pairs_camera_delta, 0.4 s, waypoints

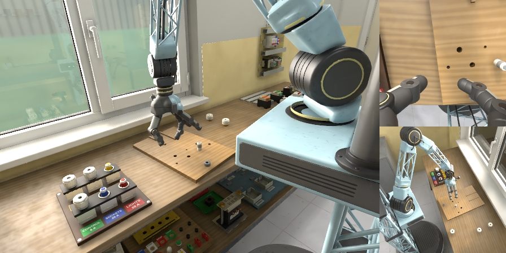R -80 42 896, 5 91 41, 80 -28 53, 50, tips 0 -38 176, 30 122 160, 0 36 178, -30 125 157. Camera 544, -5 -91 -41

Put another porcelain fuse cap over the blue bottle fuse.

position x=+106 y=-25 z=+39 rotation rx=-1.3 ry=-23.8 rz=-11.2 grip=-1 thumb thumb_x=+0 thumb_y=+0 thumb_z=+0 index index_x=+0 index_y=+4 index_z=-3 middle middle_x=+0 middle_y=+0 middle_z=+0 ring ring_x=+0 ring_y=+0 ring_z=+0
